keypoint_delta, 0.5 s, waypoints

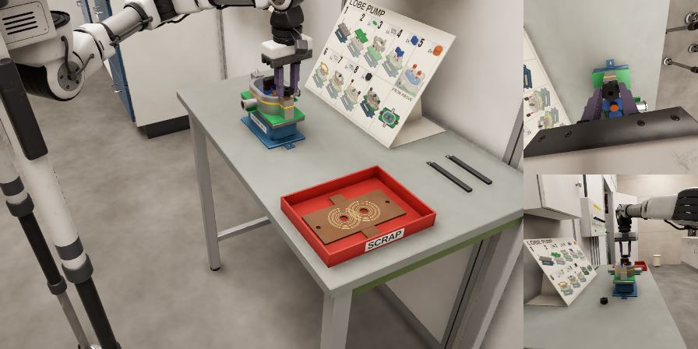R 46 477 1012, 0 100 0, -85 0 -52, 30. Camera 633, -2 58 81, 100 3 0

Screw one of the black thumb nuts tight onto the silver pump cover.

R500502501474500462525500536
